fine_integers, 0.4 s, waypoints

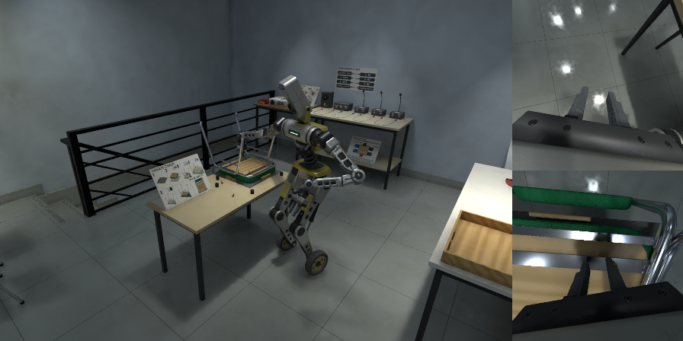R 76 -739 712, 0 1 -100, -83 -56 0, 30. L 330 268 720, 52 -7 -85, -14 -99 0, 34. Base. Camera 1431 1506 1720, -51 -76 -40, -83 56 0
7551,-73864,71198,-27704,14642,110,2955,32966,26790,71993,29784,-2064,8464,3378,0,0,0

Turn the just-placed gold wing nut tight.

5253,-74265,71214,-28403,13470,-24,2980,32965,26835,72004,29774,-2059,8476,3378,-6,0,-7
